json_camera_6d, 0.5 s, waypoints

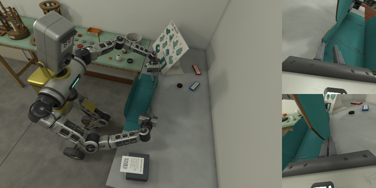R 62 107 1005, 20 -57 80, 98 20 -11, 2. L 112 -112 1199, 8 98 -18, -99 6 -11, 26. Base. Camera 907, 7 -61 -79
{"right": {"position": [0.062, 0.107, 1.005], "rotation": [0.095, -0.799, -0.594, 0.975, 0.195, -0.106], "gripper": 0.002}, "left": {"position": [0.112, -0.112, 1.199], "rotation": [0.098, -0.188, -0.977, -0.992, 0.061, -0.111], "gripper": 0.026}, "base": [0.000, 0.000, 0.000]}

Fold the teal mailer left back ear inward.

{"right": {"position": [0.062, 0.108, 1.007], "rotation": [0.093, -0.799, -0.594, 0.976, 0.191, -0.104], "gripper": 0.000}, "left": {"position": [0.063, -0.077, 1.185], "rotation": [0.033, -0.222, -0.974, -0.999, -0.037, -0.026], "gripper": 0.026}, "base": [0.000, 0.000, 0.000]}
